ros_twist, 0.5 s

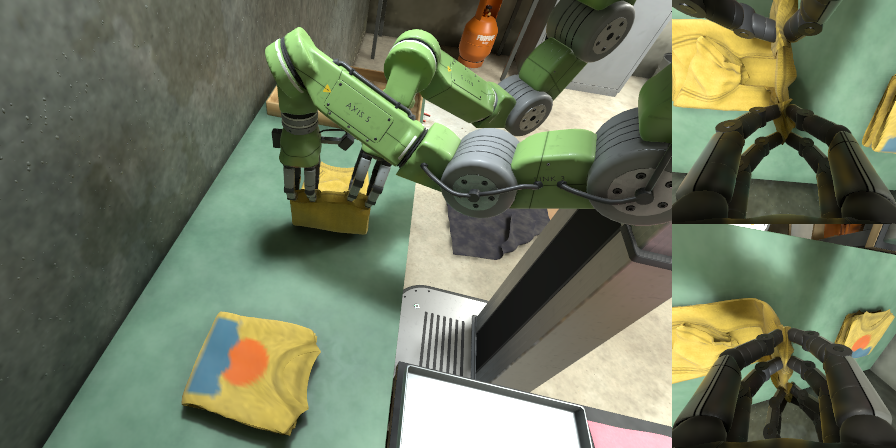R 391 79 941, 15 35 -92, -14 93 33, 1, tips 18 -6 147, 18 11 148, -18 10 148, -18 -8 147. L 500 102 939, -5 1 -100, -15 99 2, 2, tips 19 9 148, 18 -10 147, -18 -8 148, -18 9 147. Base. Camera 343 601 1455, 11 -64 -76, -97 -25 7

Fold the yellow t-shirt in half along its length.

right_twist: {linear: {x: 0.003, y: -0.014, z: 0.004}, angular: {x: 0.00, y: 0.00, z: 0.00}}
right_gripper: {position: 0.000}
right_thumb: {thumb_x: 0.000, thumb_y: 0.000, thumb_z: 0.000}
right_index: {index_x: 0.000, index_y: 0.000, index_z: 0.000}
right_middle: {middle_x: 0.000, middle_y: 0.000, middle_z: 0.000}
right_ring: {ring_x: 0.000, ring_y: 0.000, ring_z: 0.000}
left_twist: {linear: {x: 0.003, y: -0.016, z: 0.005}, angular: {x: 0.00, y: 0.00, z: 0.00}}
left_gripper: {position: 0.000}
left_thumb: {thumb_x: 0.000, thumb_y: 0.000, thumb_z: 0.000}
left_index: {index_x: 0.000, index_y: 0.000, index_z: 0.000}
left_middle: {middle_x: 0.000, middle_y: 0.000, middle_z: 0.000}
left_ring: {ring_x: 0.000, ring_y: 0.000, ring_z: 0.000}
cmd_vel: {linear: {x: 0.000, y: 0.000}, angular: {z: 0.000}}
